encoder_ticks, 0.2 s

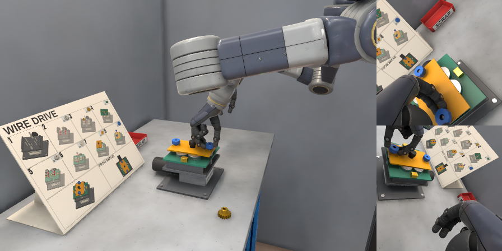R joints 79 50 -79 101 72 -75 -33, 450 -273 172, 0 0 -100, 71 71 0, 28, tips 15 25 125, 24 68 126, 6 69 126, -10 40 67, -21 39 60. L joints 17 78 -104 99 51 -75 85, 430 -2 139, -22 1 -97, -97 8 22, 20, tips 15 -29 124, 23 -65 125, 6 -63 125, -10 -42 56, -22 -42 51. Torso joints 680. Base. Camera 194 794 486, 34 -88 -33, -93 -36 0
2950,2622,1154,3200,2862,1200,1676,28,15,25,125,24,68,126,6,69,126,-10,40,67,-21,39,60,2243,2932,869,3171,2627,1192,3020,20,15,-29,124,23,-65,125,6,-63,125,-10,-42,56,-22,-42,51,680,0,0,2048

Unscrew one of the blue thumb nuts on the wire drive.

2950,2623,1155,3199,2863,1200,1676,28,15,25,125,24,68,126,6,69,126,-10,40,67,-22,39,59,2173,2897,916,3123,2630,1016,3325,5,18,-52,116,22,-54,122,5,-52,120,-10,-42,56,-21,-42,50,679,0,0,2048
